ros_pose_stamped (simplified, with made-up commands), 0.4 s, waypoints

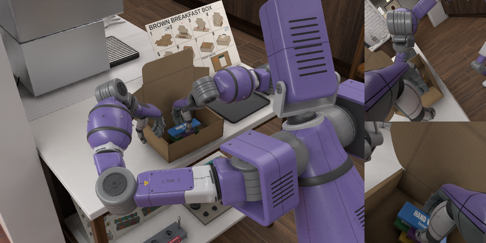R 533 61 920, 0 0 -100, 100 0 0, 35, tips 15 22 124, 21 72 125, 4 72 125, -13 71 122. L 475 225 992, 0 0 -100, 0 100 0, 36, tips 15 -21 124, 21 -72 125, 4 -73 125, -12 -73 121. Base. Camera -370 709 1783, 65 -46 -60, -59 -81 -2
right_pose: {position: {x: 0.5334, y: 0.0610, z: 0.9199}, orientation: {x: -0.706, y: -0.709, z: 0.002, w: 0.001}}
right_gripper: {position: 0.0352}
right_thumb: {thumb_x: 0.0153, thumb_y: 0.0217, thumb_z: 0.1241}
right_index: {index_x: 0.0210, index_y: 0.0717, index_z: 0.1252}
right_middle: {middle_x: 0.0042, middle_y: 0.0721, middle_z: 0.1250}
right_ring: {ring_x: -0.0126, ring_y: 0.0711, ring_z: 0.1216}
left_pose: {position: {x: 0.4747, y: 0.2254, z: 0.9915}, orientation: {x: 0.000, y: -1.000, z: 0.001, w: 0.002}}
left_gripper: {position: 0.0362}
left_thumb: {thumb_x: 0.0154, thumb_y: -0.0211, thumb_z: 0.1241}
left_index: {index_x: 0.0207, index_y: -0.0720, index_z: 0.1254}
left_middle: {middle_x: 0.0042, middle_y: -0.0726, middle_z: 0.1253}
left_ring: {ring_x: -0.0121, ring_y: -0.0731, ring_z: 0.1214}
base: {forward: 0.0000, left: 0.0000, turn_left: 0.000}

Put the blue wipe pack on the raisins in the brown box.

right_pose: {position: {x: 0.5331, y: 0.0611, z: 0.9201}, orientation: {x: -0.705, y: -0.709, z: 0.002, w: 0.001}}
right_gripper: {position: 0.0346}
right_thumb: {thumb_x: 0.0152, thumb_y: 0.0206, thumb_z: 0.1242}
right_index: {index_x: 0.0210, index_y: 0.0728, index_z: 0.1252}
right_middle: {middle_x: 0.0042, middle_y: 0.0731, middle_z: 0.1250}
right_ring: {ring_x: -0.0126, ring_y: 0.0722, ring_z: 0.1217}
left_pose: {position: {x: 0.4748, y: 0.2254, z: 0.9916}, orientation: {x: 0.000, y: -1.000, z: 0.001, w: 0.002}}
left_gripper: {position: 0.0364}
left_thumb: {thumb_x: 0.0155, thumb_y: -0.0208, thumb_z: 0.1241}
left_index: {index_x: 0.0207, index_y: -0.0721, index_z: 0.1254}
left_middle: {middle_x: 0.0041, middle_y: -0.0726, middle_z: 0.1253}
left_ring: {ring_x: -0.0121, ring_y: -0.0730, ring_z: 0.1213}
base: {forward: 0.0000, left: -0.0001, turn_left: 0.000}
